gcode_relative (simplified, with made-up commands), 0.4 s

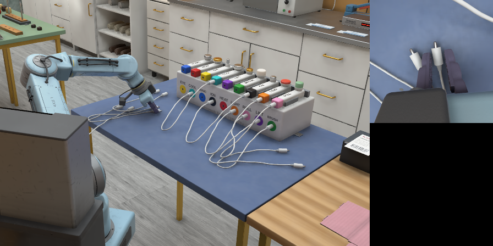R 635 -31 19, 23 -48 -85, -91 -42 0, 19. Camera -834 -489 706, 88 20 -44, 24 -97 2

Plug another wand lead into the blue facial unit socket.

G91 G1 X0.6 Y-0.3 Z-2.1
